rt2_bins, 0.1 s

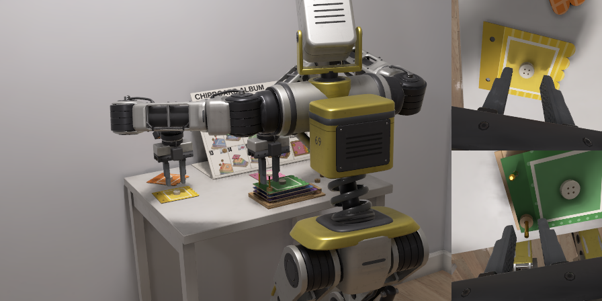R 247 85 80, 0 1 -100, 15 -99 -1, 29. L 449 314 45, 0 0 -100, 10 -100 0, 36. Base. Camera -1269 672 653, 92 -28 -29, -31 -95 -5

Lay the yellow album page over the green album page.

0 131 121 136 127 128 127 188 128 128 128 128 128 128 171 128 128 128
